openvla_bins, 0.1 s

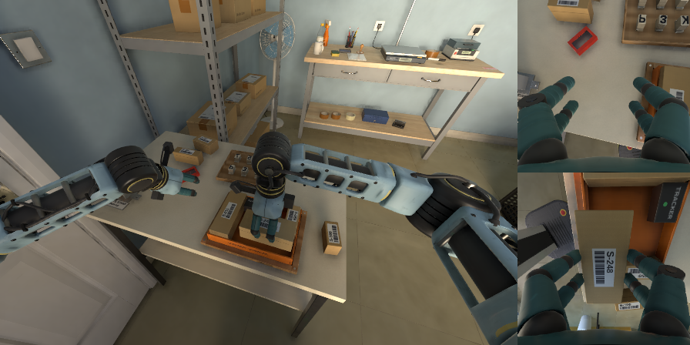R 24 132 510, 0 73 68, 30 -65 70, 53, tips 19 -34 131, 19 35 131, -19 35 131, -19 -34 131. L -231 36 584, 1 19 98, 99 15 -3, 74, tips 19 45 131, 19 -45 131, -19 -44 131, -19 45 131. Base. Camera 1385, 0 -73 -69

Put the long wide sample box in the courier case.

128 128 128 128 128 128 87 128 128 128 128 128 128 128 128 128 128 128 128 128 128 128 128 128 128 168 128 128 128 128 128 128 128 128 128 128 128 128 128 128 128
